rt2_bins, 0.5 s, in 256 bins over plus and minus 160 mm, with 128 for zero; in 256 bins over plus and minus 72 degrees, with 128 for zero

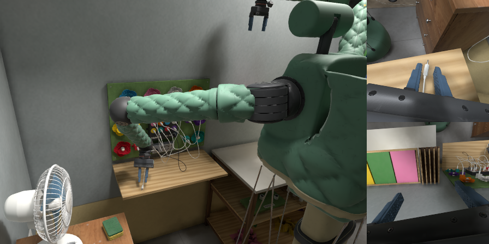R 659 -337 884, 0 0 -100, 0 100 0, 110. L 670 419 49, -51 34 -79, 56 83 0, 25. Base. Camera -402 910 906, 76 -53 -38, -56 -83 5

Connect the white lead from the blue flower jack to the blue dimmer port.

0 129 128 128 128 128 128 0 128 128 106 128 128 128 196 128 128 128
